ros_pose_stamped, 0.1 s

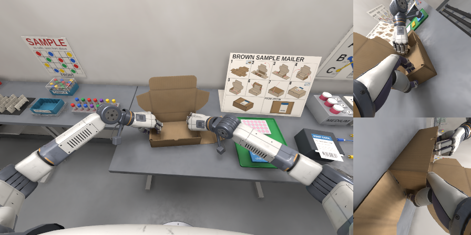R 591 -58 23, 73 2 -68, -6 100 -3, 0, tips 15 41 123, 20 53 125, 4 53 124, -12 52 120, -27 51 109. L 511 138 45, 21 -14 -97, -20 96 -18, 25, tips 14 -28 124, 23 -68 125, 7 -69 124, -10 -43 56, -22 -42 52. Base. Head 3 50. Camera 126 5 620, 64 4 -77, 6 -100 0
right_pose: {position: {x: 0.5914, y: -0.0583, z: 0.0230}, orientation: {x: -0.033, y: 0.917, z: -0.004, w: 0.397}}
right_gripper: {position: 0.0000}
right_thumb: {thumb_x: 0.0152, thumb_y: 0.0410, thumb_z: 0.1229}
right_index: {index_x: 0.0201, index_y: 0.0535, index_z: 0.1252}
right_middle: {middle_x: 0.0043, middle_y: 0.0528, middle_z: 0.1244}
right_ring: {ring_x: -0.0119, ring_y: 0.0519, ring_z: 0.1196}
right_little: {little_x: -0.0268, little_y: 0.0512, little_z: 0.1088}
left_pose: {position: {x: 0.5108, y: 0.1380, z: 0.0447}, orientation: {x: -0.110, y: 0.986, z: -0.079, w: 0.095}}
left_gripper: {position: 0.0253}
left_thumb: {thumb_x: 0.0142, thumb_y: -0.0281, thumb_z: 0.1239}
left_index: {index_x: 0.0235, index_y: -0.0683, index_z: 0.1246}
left_middle: {middle_x: 0.0065, middle_y: -0.0685, middle_z: 0.1244}
left_ring: {ring_x: -0.0104, ring_y: -0.0429, ring_z: 0.0563}
left_little: {little_x: -0.0225, little_y: -0.0418, little_z: 0.0515}
base: {forward: 0.0000, left: 0.0000, turn_left: 0.000}
head: {pan: 0.061, tilt: 0.878}

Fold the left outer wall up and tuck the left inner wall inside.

right_pose: {position: {x: 0.5912, y: -0.0575, z: 0.0202}, orientation: {x: -0.034, y: 0.918, z: -0.003, w: 0.395}}
right_thumb: {thumb_x: 0.0222, thumb_y: 0.0650, thumb_z: 0.1119}
right_index: {index_x: 0.0194, index_y: 0.0348, index_z: 0.1158}
right_middle: {middle_x: 0.0042, middle_y: 0.0497, middle_z: 0.1222}
right_ring: {ring_x: -0.0119, ring_y: 0.0519, ring_z: 0.1206}
right_little: {little_x: -0.0271, little_y: 0.0512, little_z: 0.1084}
left_pose: {position: {x: 0.5118, y: 0.1386, z: 0.0427}, orientation: {x: -0.110, y: 0.986, z: -0.081, w: 0.095}}
left_gripper: {position: 0.0238}
left_thumb: {thumb_x: 0.0153, thumb_y: -0.0317, thumb_z: 0.1234}
left_index: {index_x: 0.0229, index_y: -0.0692, index_z: 0.1245}
left_middle: {middle_x: 0.0065, middle_y: -0.0675, middle_z: 0.1244}
left_ring: {ring_x: -0.0104, ring_y: -0.0399, ring_z: 0.0658}
left_little: {little_x: -0.0215, little_y: -0.0388, little_z: 0.0590}
base: {forward: 0.0000, left: -0.0001, turn_left: 0.000}
